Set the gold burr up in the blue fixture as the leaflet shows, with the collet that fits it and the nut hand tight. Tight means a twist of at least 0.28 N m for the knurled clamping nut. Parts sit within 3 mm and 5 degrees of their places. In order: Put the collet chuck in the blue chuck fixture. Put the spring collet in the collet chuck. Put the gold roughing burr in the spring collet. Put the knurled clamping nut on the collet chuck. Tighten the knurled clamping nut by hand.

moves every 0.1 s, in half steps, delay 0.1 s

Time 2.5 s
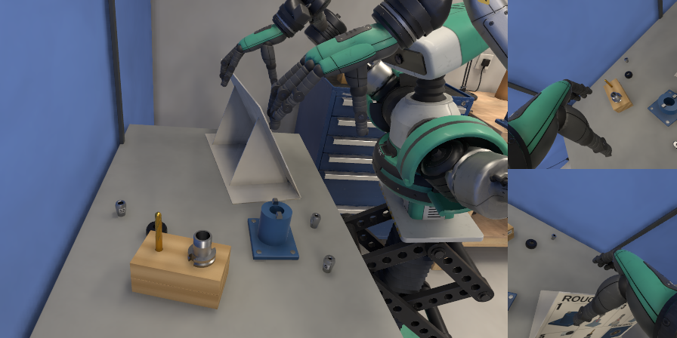C530 R503565454500600500400500508096t515488623i521606624m504606625r487607622l472604602e555542530 L527548367499600500600501491096t515512623i521394624m504394625r487393622l472396602e607555334

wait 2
Li501500500r500511501l500502501
Li502500500m501500500r500542494l502524507
Li502500500m502500500r502563467l506554496
Lr503551448l507561468
Lr502523457l505538455
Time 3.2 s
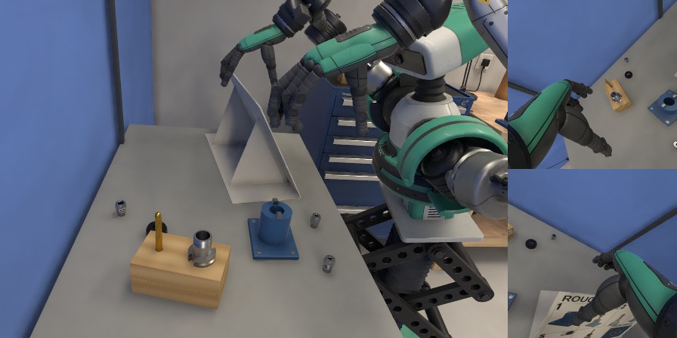C530 R503565454500600500400500508096t515488623i521606624m504606625r487607622l472604602e555542530 L527548367499600500600501491096t515512623i523395624m505394625r488438613l474424609e607555334

Ll501511465
Ll500500486
Lr500500498l500498495
L500502498r500500498l500499497
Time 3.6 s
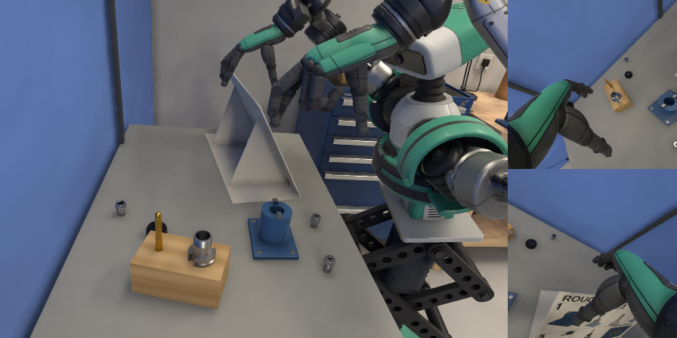C530 R503565454500600500400500508096t515488623i521606624m504606625r487607622l472604602e555542530 L527548367499600500600501491096t515512623i523394624m506394625r490461570l478462563e607555334

L496508491502496499500r500500498
L490518481505488497500r500500498l501500499
L483532469507480496500l501500499
L477548461510476494500
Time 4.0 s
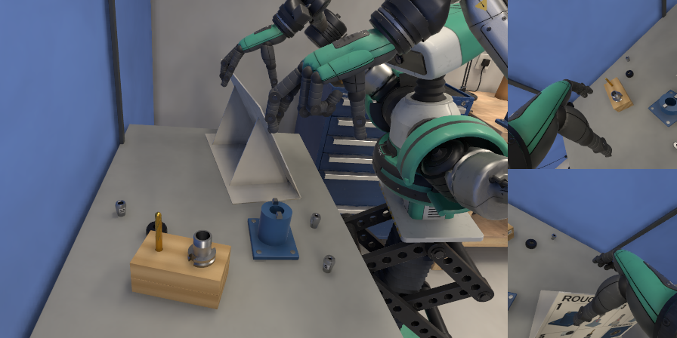C530 R503566454500600500400500508096t515488623i521606624m504606625r487607622l472604602e555542530 L526550365500600501600500495096t515512623i523394624m506394625r490461568l478461560e607557334

L467560459510472494500r500499499
L460570463510468492500
L453580474509468490500r500499499e465548493
L448584487507468489500e450556494
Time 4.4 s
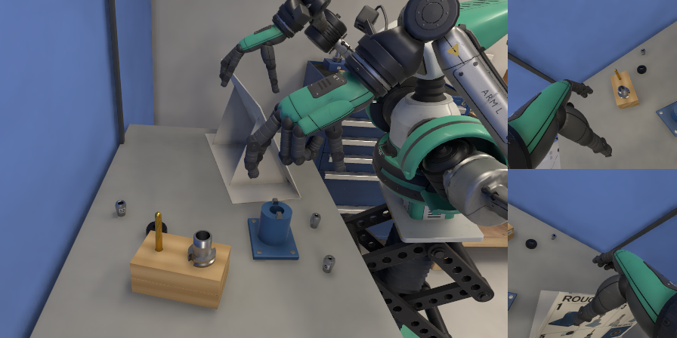C530 R503566454500600500400500508096t515488623i521606624m504606625r487607622l472604602e555542530 L519562357504599510599495516096t515512623i523394624m506394625r490460567l479461560e602567331

L441582504502468490500
L439576520498470493500e433546506
L438568532493474496500e435536513
L442554541490478500500e436524517
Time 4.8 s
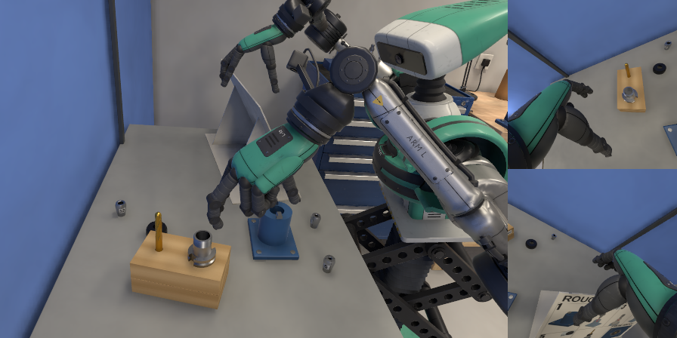C530 R503566454500600500400500508096t515488623i521606624m504606625r487607622l472604602e555542530 L507580357508598515592487538096t515512623i523394624m506394625r490460566l479461560e590578331

L447542549487482503500e433516522
L451528550484484504500e441508522
L458516545486486507500e449500522
L468510539487490509500e463498517
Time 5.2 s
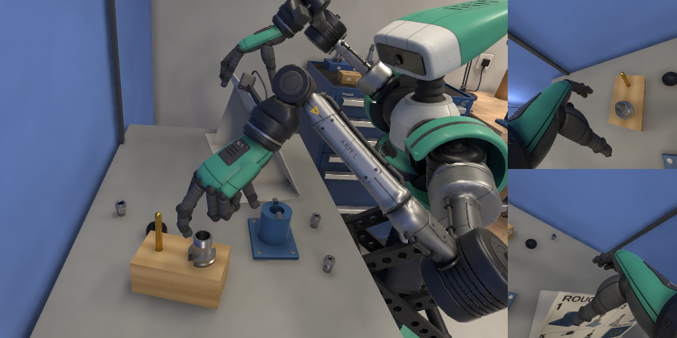C530 R503566454500600500400500508096t515488623i521606624m504606625r487607622l472604602e555542530 L495590366506600508585491552096t515512623i523394624m506394625r490460566l479461560e576582336

L478508530490494508500e469498517
L487502519493496504500e484498508
hold
L500500502
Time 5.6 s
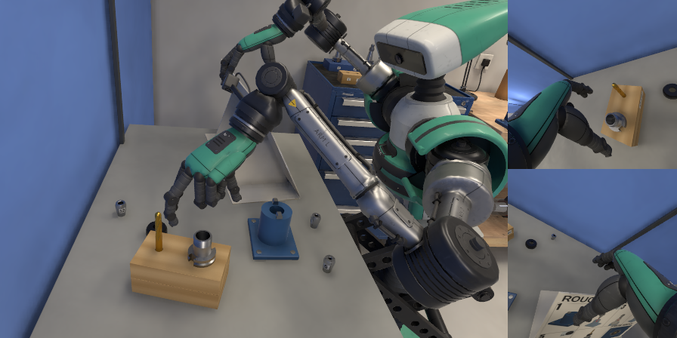C530 R503565454500600500400500508096t515488623i521606624m504606625r487607622l472604602e555542530 L489591372500600501582499557096t515512623i523394624m506394625r490460566l479461560e569581339

hold
hold
L502500500i500502501
L500508500t500494501i500509501m500506500
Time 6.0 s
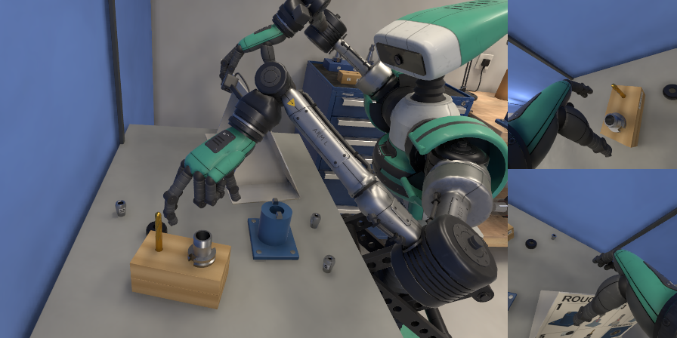C530 R503566454500600500400500508096t515488623i521606624m504606625r487607622l472604602e555542530 L489591372500600500582499557096t515512623i523394624m506394625r490460566l479461560e569581339

L500518500500500502500t500489501i500514501m500512500
L500522500t500489501i501512500m500512500
L500522500t500488500i501510500m500512500
L500522500t500488500i500511500m500512500
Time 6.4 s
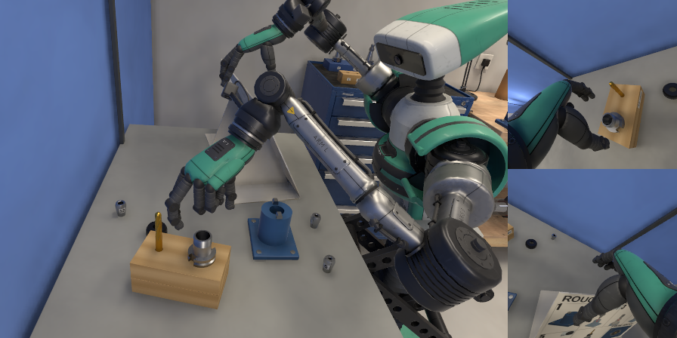C530 R503566454500600500400500508096t515488623i521606624m504606625r487607622l472604602e555542530 L488595373500600500582500557079t515501624i524409625m506406625r490460566l479461560e570582339

L502522500t500488500i500512500m500512500
L502522500t500488500i500509500m500512500
L500522500t500491500i500502500m500503500r500500499l500500499
L500522500t500501500i500502500m500501500l500501500
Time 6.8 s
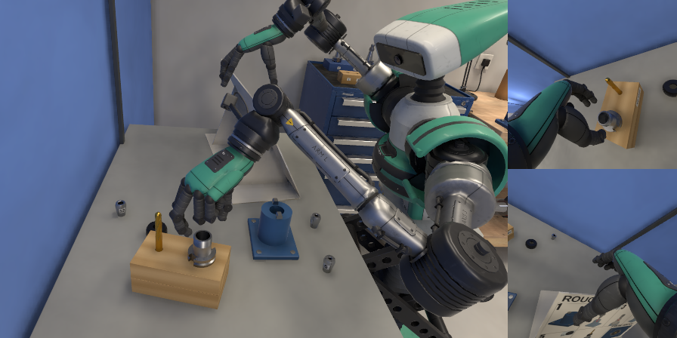C530 R503566454500600500400500508096t515488623i521606624m504606625r487607622l472604602e555542530 L489600373500600500582500557050t515486624i524422626m506421625r490460566l479461560e572583338

L500522500t500498500m500502500
L500522500t500492499i500506499m500506499l500500499
L500522502t500498500i500501500m500502500l500499500
L502522500i500499500r500500501
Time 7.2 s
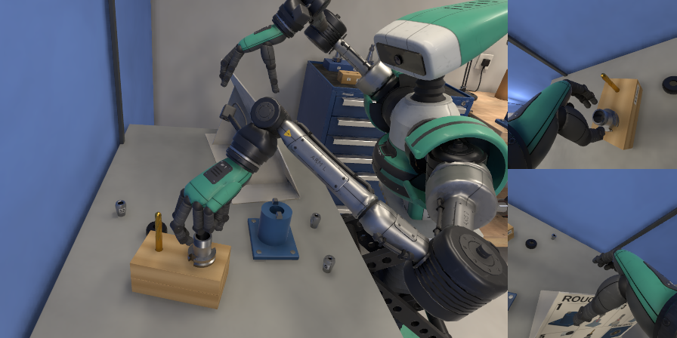C530 R503566454500600500400500508096t515488623i521606624m504606625r487607622l472604602e555542530 L488605373500600500582500557041t515481624i524425625m506424625r490460565l479461559e573584337

L502522500t500503500l500500501
L500522500t500501500
L500520500
hold
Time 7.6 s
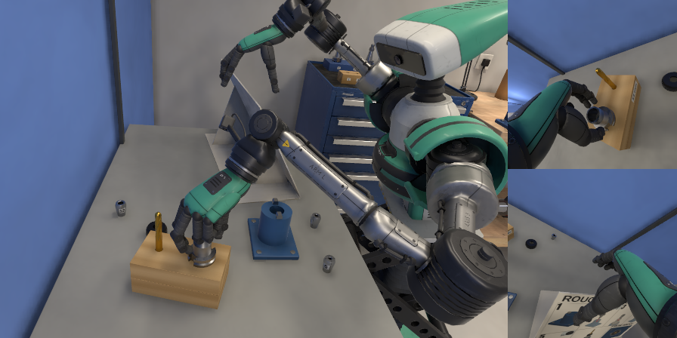C530 R503566454500600500400500508096t515488623i521606624m504606625r487607622l472604602e555542530 L488610373500600500582500557045t515483624i524423625m506423625r490460566l478461560e574585336

hold
L500500500
hold
Lt500497500i500503500m500503500
L498500500t500495500i500505500m500505500
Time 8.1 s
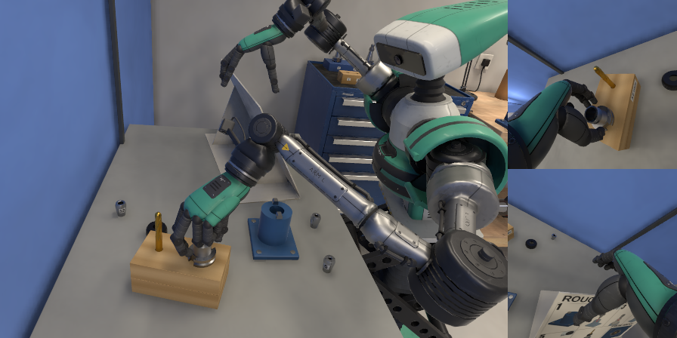C530 R503566454500600500400500508096t515488623i521606624m504606625r487607622l472604602e555542530 L488611373500600500582500557045t515483624i524423625m506423625r490460566l478461560e575585336

L496500499t500495500i500505500m500505500
Lt500496500i500505500m500505500
L500500500t500496500i500505500m500505500
Lt500496500i500505500m500505500
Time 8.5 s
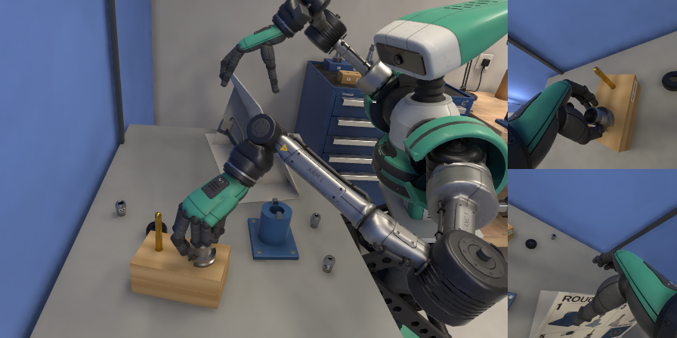C530 R503566454500600500400500508096t515488623i521606624m504606625r487607622l472604602e555542530 L488611372500600500582500557034t515478624i524430625m506429625r490460566l478461560e574585336

Lt500501500i500505500m500505500
Lt500502500i500505500m500505500
Li500505500m500505500
Li500506500m500505500
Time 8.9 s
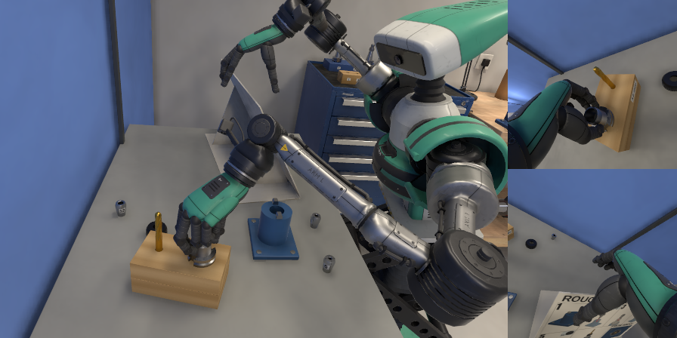C530 R503566454500600500400500508096t515488623i521606624m504606625r487607622l472604602e555542530 L488611372500600500582500557029t515479624i524435626m506435625r490460566l478461560e574585336

R502498500 Lt500498500i500501500m500501500
Lt501488498i499505498m500504498r500500498l501500499
Lt502478495i498509497m500508496r500500497l501500497
Lt502473492i498513495m500512494
Lt502475492r500500497l501500497
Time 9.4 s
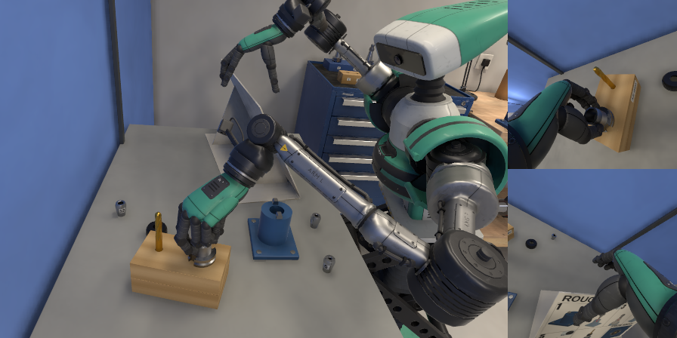C530 R503565454500600500400500508096t515488623i521606624m504606625r487607622l472604602e555542530 L488611372500600500582500557024t515477624i524437625m506437625r490460565l479461559e574585336

L500492500t502478494i498513496m500512495r500500497
L500482500t502482496i498510497m500510497r500500497l501499498
L500468500t502480495i497511497m499510496r500500497l500500498
L502454500t502477494i497512496m499511495l500500498
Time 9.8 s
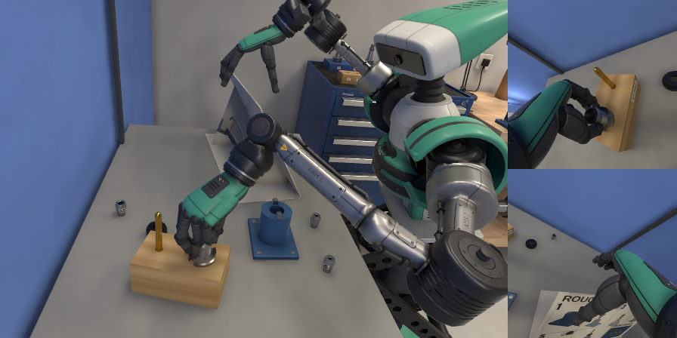C530 R503566454500600500400500508096t515488623i521606624m504606625r487607622l472604602e555542530 L488610372500600500582500557024t515476624i525438625m507438625r490460561l479461555e574585337

L502440500t502475492i497513495m499512494r500499497l500500498
L500432500t502474492i498514495m500513494l500499498
L500438502r500499498l500499498
L501444502r500499498
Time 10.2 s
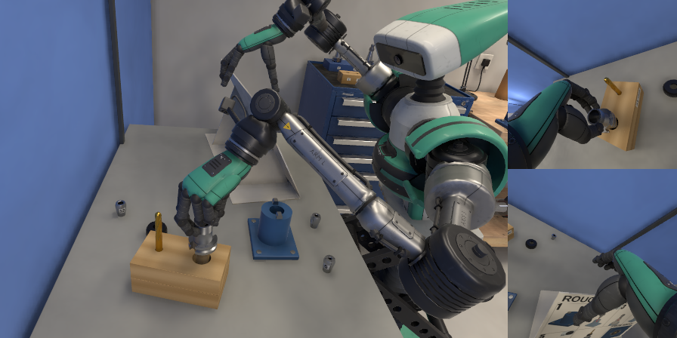C530 R503565454500600500400500508096t515488623i521606624m504606625r487607622l472604602e555542530 L488599372500600500582500557023t515476624i524438625m506438625r490459558l479460553e571583338

L501456502
L502474500
L502488500r499498499l500499499
hold
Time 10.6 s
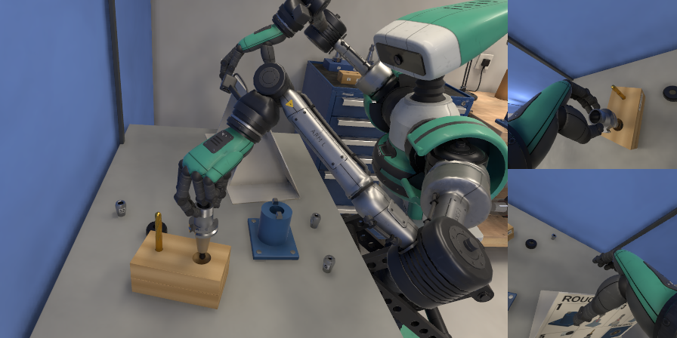C530 R503565454500600500400500508096t515488623i521606624m504606625r487607622l472604602e555542530 L488591372500600500582500557023t515476625i525439625m507438625r490459556l478459551e568582340

hold
hold
hold
hold
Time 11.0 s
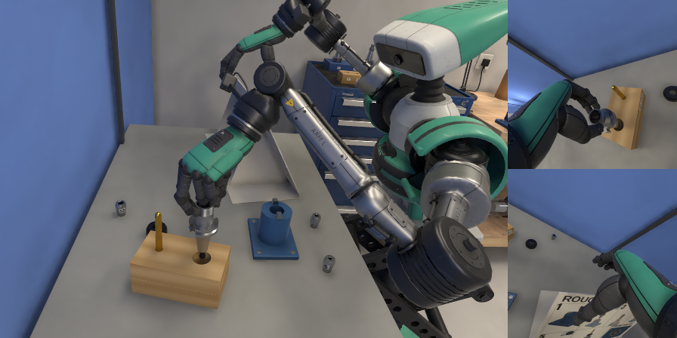C530 R503566454500600500400500508096t515488623i521606624m504606625r487607622l472604602e555542530 L488591372500600500582500557023t515476625i525439625m507438625r490457556l478458551e568582340

L502494500
hold
hold
Lt503473492
